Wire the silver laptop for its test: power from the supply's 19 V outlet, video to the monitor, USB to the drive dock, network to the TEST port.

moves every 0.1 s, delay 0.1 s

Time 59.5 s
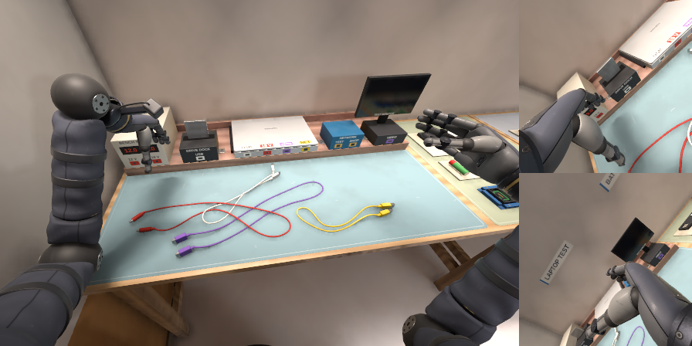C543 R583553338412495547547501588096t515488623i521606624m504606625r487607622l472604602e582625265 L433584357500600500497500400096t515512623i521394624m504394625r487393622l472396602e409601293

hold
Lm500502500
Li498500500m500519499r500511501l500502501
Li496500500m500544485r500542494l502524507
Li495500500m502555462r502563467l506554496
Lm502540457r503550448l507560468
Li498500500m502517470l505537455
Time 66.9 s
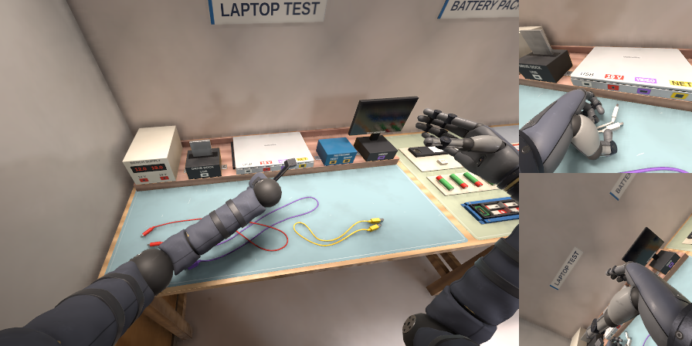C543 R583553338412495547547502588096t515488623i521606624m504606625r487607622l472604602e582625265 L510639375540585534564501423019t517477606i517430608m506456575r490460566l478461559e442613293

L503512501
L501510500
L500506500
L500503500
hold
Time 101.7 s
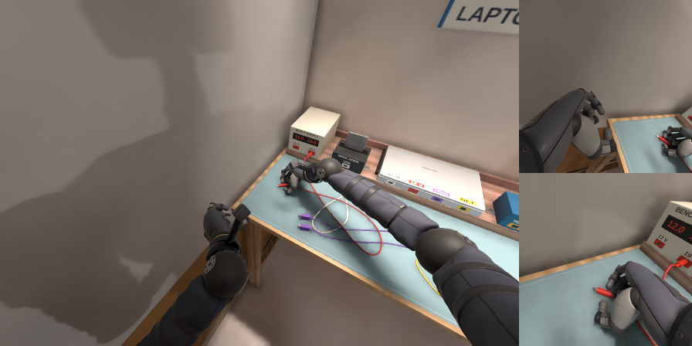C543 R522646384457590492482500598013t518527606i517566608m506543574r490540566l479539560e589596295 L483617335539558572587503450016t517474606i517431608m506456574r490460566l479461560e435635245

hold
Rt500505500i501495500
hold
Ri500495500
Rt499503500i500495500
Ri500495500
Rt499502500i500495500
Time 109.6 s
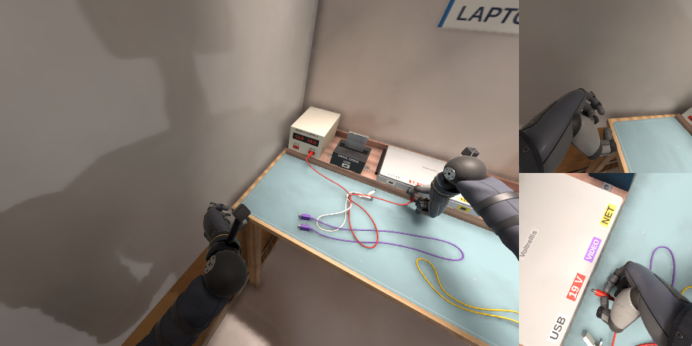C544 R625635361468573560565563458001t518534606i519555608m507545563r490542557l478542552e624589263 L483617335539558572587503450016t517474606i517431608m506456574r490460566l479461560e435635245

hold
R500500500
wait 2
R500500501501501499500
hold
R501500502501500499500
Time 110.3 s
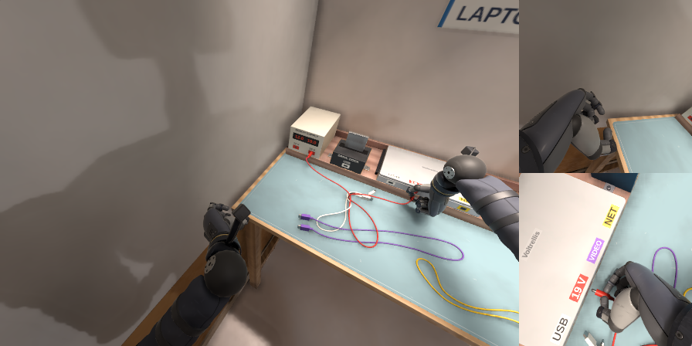C544 R626635362469573561566563458001t518534606i519555608m507545563r490542557l478542552e624589263 L483617335539558572587503450016t517474606i517431608m506456574r490460566l479461560e435635245

R502500503
R502500503
R502500503
R502499503
R502499503
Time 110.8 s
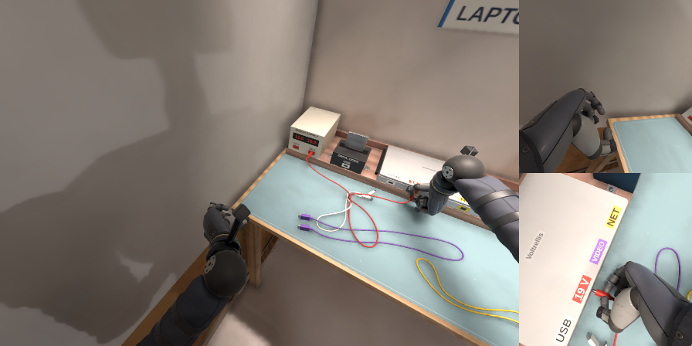C543 R627635363469573561566563459001t518534606i519555608m507545563r490542557l478542552e624590264 L483617335539558572587503450016t517474606i517431608m506456574r490460566l479461560e435635245

Rt501504498
R501500502t501505498i501494497
Rt501506497i501494496r500501499
Rt501507497i501493496
Rt502510495i502490494
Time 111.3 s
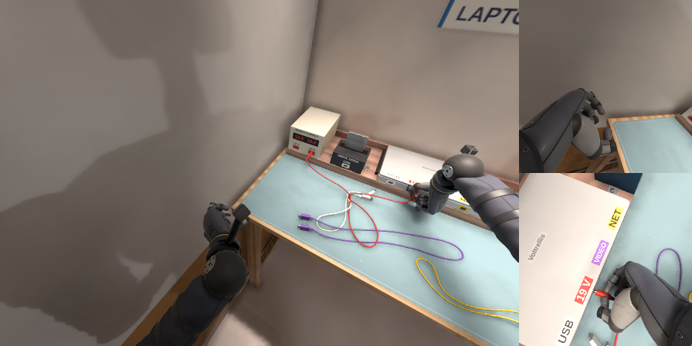C543 R627635364469573561566562459001t518534606i519555608m507545563r490543556l478542552e623590265 L483617335539558572587503450016t517474606i517431608m506456574r490460566l479461560e435635245

Rt503516491i504484489r500500501
R501500502t503520488i504481486
R502500503r499500500
R502499504t503521488i505480485r500500499
R502499504t503521487r500500499
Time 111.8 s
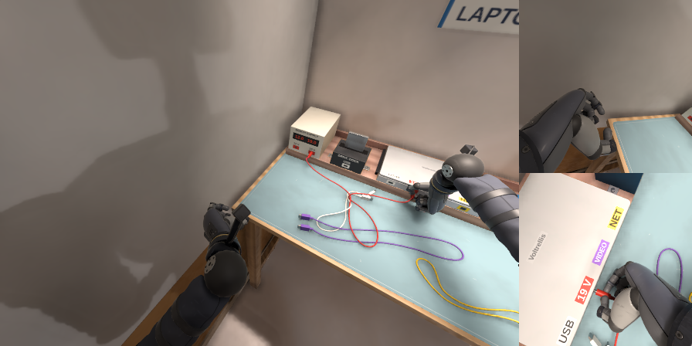C543 R627635364469573561566562459000t518535606i519555608m507545563r490543557l478542552e623590266 L483617335539558572587503450016t517474606i517431608m506456574r490460566l479461560e435635245

R503499505i505479484m500500499
R504499506
R504499507
R504499507
R504499507
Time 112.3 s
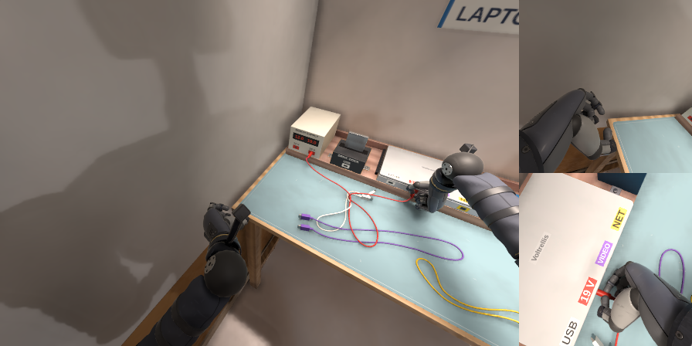C543 R628635366469573561566562458000t517536606i519555608m507545562r490543556l478542551e622590267 L483617335539558572587503450016t517474606i517431608m506456574r490460566l479461560e435635245

hold
hold
R503499506
hold
R503499505t503516491i504483489
R502499503500500500500t501506497i501494497
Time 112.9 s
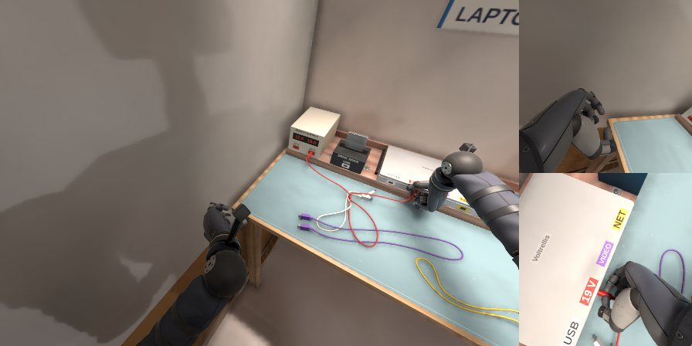C543 R628635367470573561566562458000t516536606i519555608m507545562r490543556l478542551e622589268 L484616335539558572587503450016t517474606i517431608m506456574r490460566l479461560e435635245

R501500501t500499500i500501500
R500500501t500498500i500502500
Rt501496501i500503500
Rt501495501i500504500
R499500500t501492500i499510499m500499505r500498503l501498503
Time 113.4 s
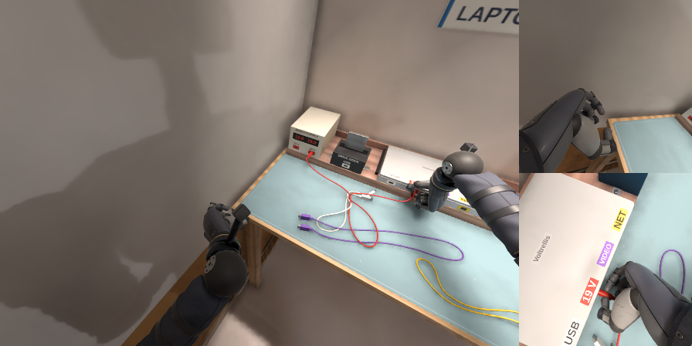C543 R628635366470573561566562458004t516533606i518559609m507545562r490543556l478542551e622589267 L483617335539558572587503450016t517474606i517431608m506456574r490460566l479461560e435635245

R501497497t501496500i499508499m500498507r500497504l500499503
R503494495i499504500m500499508r500498506l501498505
R505489493t500501500m500500506l500500503
R505484491i500499500m500500504l500500503
R504478489m500500503r500500502l500500502
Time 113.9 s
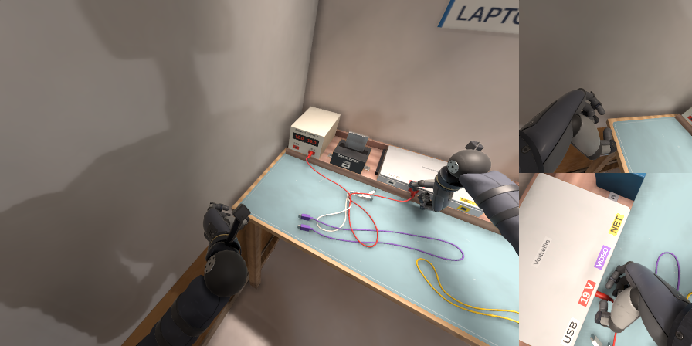C544 R629631364470573561566562458012t517528606i517566608m507544572r490540562l478540557e623588266 L483617335539558572587503450016t517474606i517431608m506456574r490460566l479461560e435635245

R501473487r500500502
R496470484r500500502
R491469481r500500502l501500501e509491487
R490473481
R490478484
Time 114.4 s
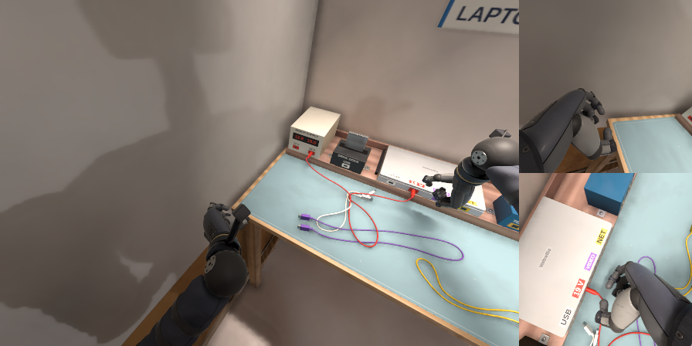C543 R628617356470573561566562458012t517528606i517566608m507543574r490540565l479540559e629583259 L483617335539558572587503450016t517474606i517431608m506456574r490460566l479461560e435635245

R492483488l500499501
R494489492
R497494496
R499498499
hold
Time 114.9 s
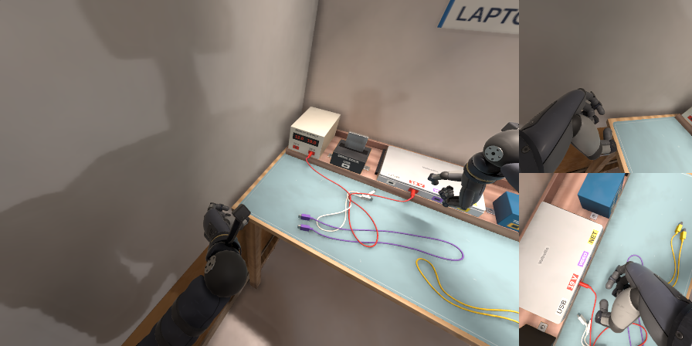C543 R625610351470573561566562458012t517528606i517566608m507543574r490540566l478539560e631580255 L483617335539558572587503450016t517474606i517431608m506456574r490460566l479461560e435635245

hold
B495500500
B483500500
B469500500
B461500500
B465500500
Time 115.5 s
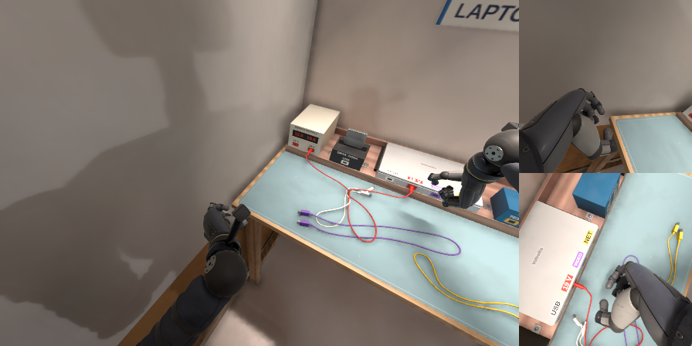C544 R625611350469574560566562458012t517528606i517566608m507543574r490540566l478539560e631579254 L483617334539558571587503450016t517474606i517431608m506456574r490460566l479461560e434635243

B479500501
R500503505499500500500
hold
hold
hold
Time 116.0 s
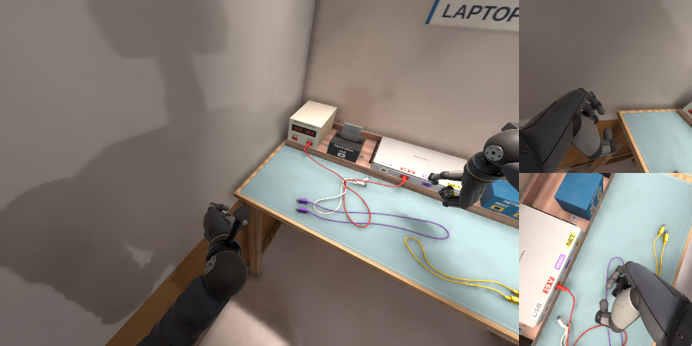C544 R625611351470574560566562458012t517528606i517566608m507543574r490540566l478539560e631580255 L483617334539558572587503450016t517474606i517431608m506456574r490460566l479461560e435635244

hold
hold
hold
hold
hold
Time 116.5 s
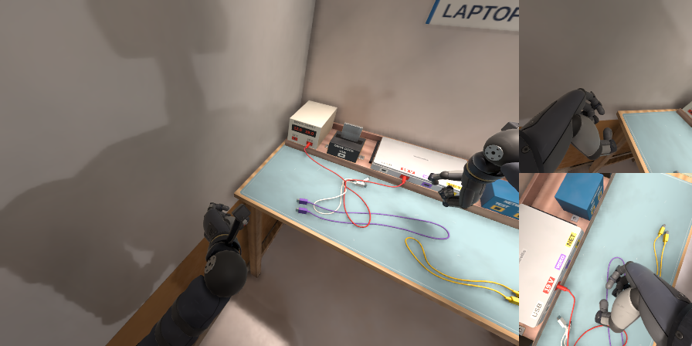C544 R625610351470574561566562458012t517528606i517566608m507543574r490540566l478539560e631580256 L483617335539558572587503450016t517474606i517431608m506456574r490460566l479461560e435635245

hold
R496500500501498499500
R492502501501495498500
R487503500501492497500
R483503500502490496500
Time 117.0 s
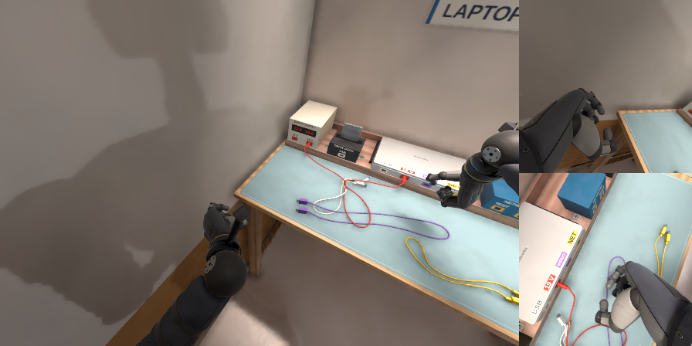C544 R623611351469573560568561461012t517528606i517566608m507543574r490540566l478539560e631580255 L483617335539558572587503450016t517474606i517431608m506456574r490460566l479461560e434635245

R478503500503488495500
R474505500504485494500
R472505501504483494500
R471505501504483493500
R470506501504483493500
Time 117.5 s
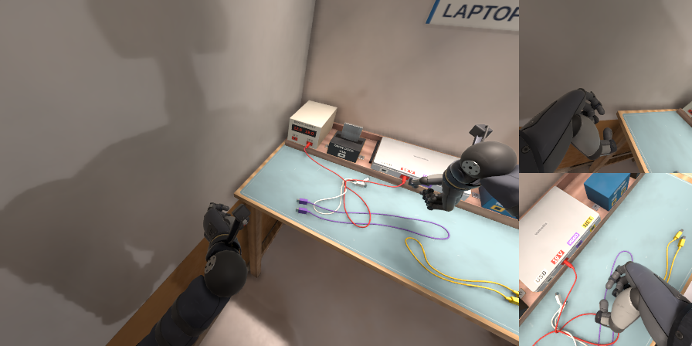C543 R611613351462574556581556482012t517528606i517566608m507543574r490540566l478539560e632581254 L483617335539558572587503450016t517474606i517431608m506456574r490460566l479461560e435635245

R470506501504483494500
R471505501504483494500
R471504501504483493500
R470505501504483493500
R470505501505483494500
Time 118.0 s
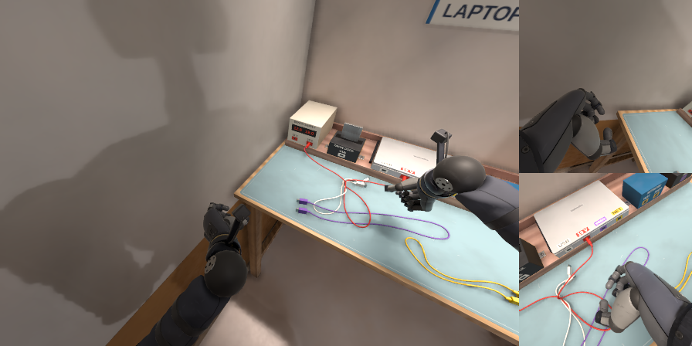C543 R595616351455575548588545513012t517528606i517566608m507543574r490540566l478539560e630583254 L483617335539558572587503450016t517474606i517431608m506456574r490460566l479461560e435635245

R470505501504484494500
R470505501504484494500
R469505501504483493500
R469506501504483493500
R469505501504483494500
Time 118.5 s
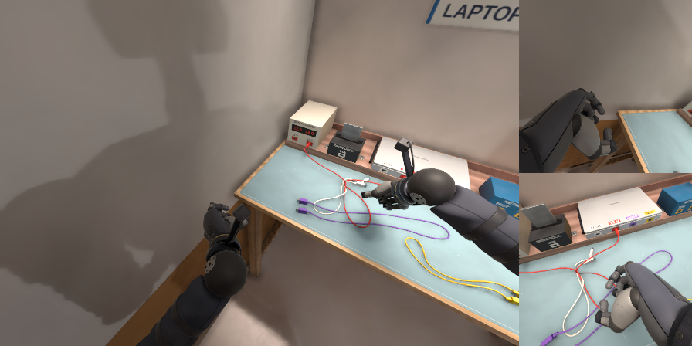C543 R579619351451578539584532543012t517528606i517566608m507543574r490540566l478539560e628587257 L483617335539558572587503450016t517474606i517431608m506456574r490460566l479461560e435635245

R469505501504483494500
R468506501504483493500
R468506501504483493500
R468506501504483493500
R469507501504483494500
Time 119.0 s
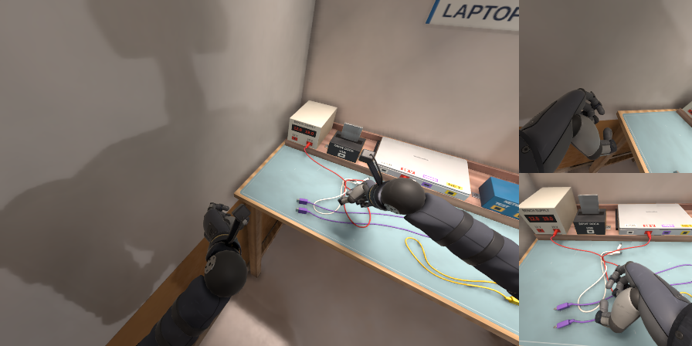C543 R562622352450582529570518570012t517528606i517566608m507543574r490540566l478539560e624591262 L483617335539558572587503450016t517474606i517431608m506456574r490460566l479461560e435635245

R469510501504483494500
R470512502504484494500
R474514502504486494500
R478515501504488495500
R482517501503489496500
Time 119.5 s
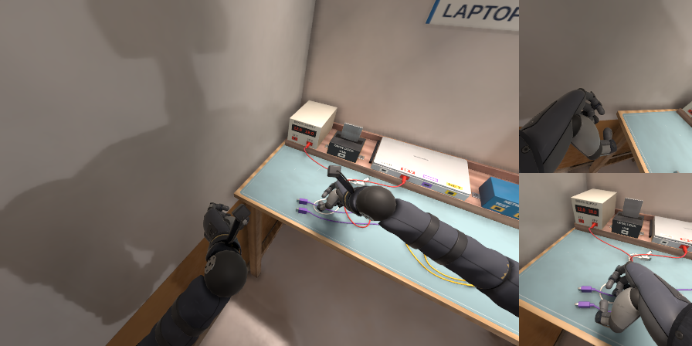C544 R546628352453586520547505588012t517528606i517566608m507543574r490540566l478539560e618596267 L483617335539558572587503450016t517474606i517431608m506456574r490460566l479461560e435635245

R487518501502491497500
R492515501501495498500
R496511500500497499500
R498506500
hold
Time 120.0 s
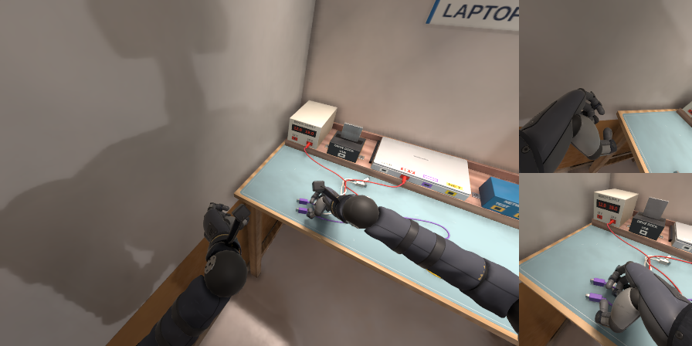C544 R540636352455588516535500594012t517528606i517566608m507543574r490540566l478539560e615599269 L483617335539558572587503450016t517474606i517431608m506456574r490460566l479461560e435635245

hold
hold
R498503501
R496507502
R494511503
R493513504
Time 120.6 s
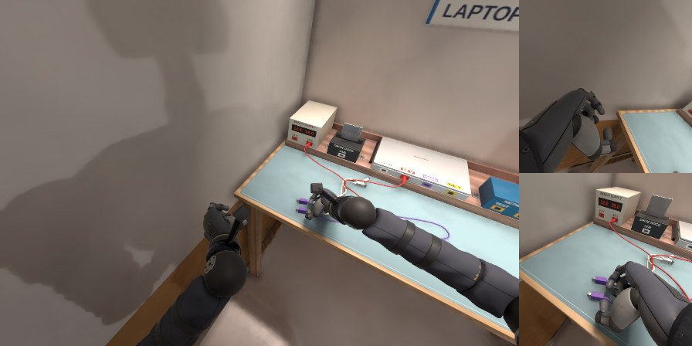C543 R539638353455588516534501594012t517528606i517566608m507543574r490540566l478539560e614600269 L483617335539558572587503450016t517474606i517431608m506456574r490460566l479461560e435635245

R494514502501500500500
R497513501
R499512499
R498513499
R498513499
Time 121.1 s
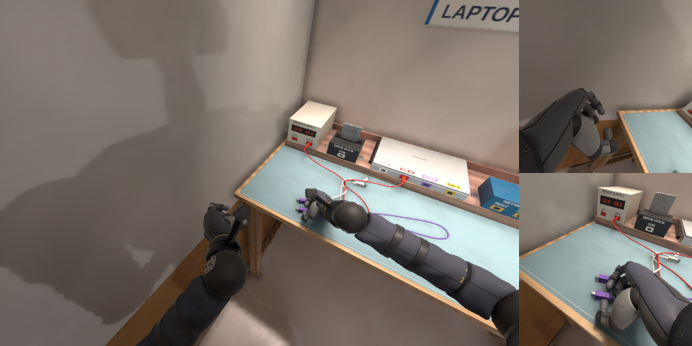C543 R537642355455587519534498594011t517528606i518565607m507543574r490540566l478539560e612603270 L483617335539558572587503450016t517474606i517431608m506456574r490460566l479461560e434635245

Ri499501502
R498512499496500500500
hold
hold
R500506499498500500500
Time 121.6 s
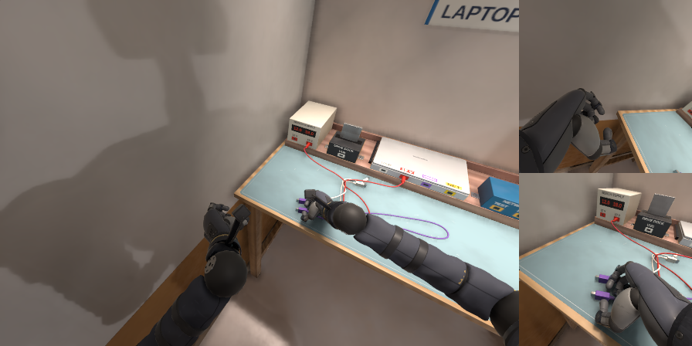C543 R537642355456587520535496594011t517528606i518565607m507543574r490540566l478539560e611603270 L483617335539558572587503450016t517474606i517431608m506456574r490460566l479461560e435635245

R500501499500500500500i499501503
R501500500500501500500i499501502
R500499500499502501500
R499500499498504501500e503489509
R500500498497506501500e509474518
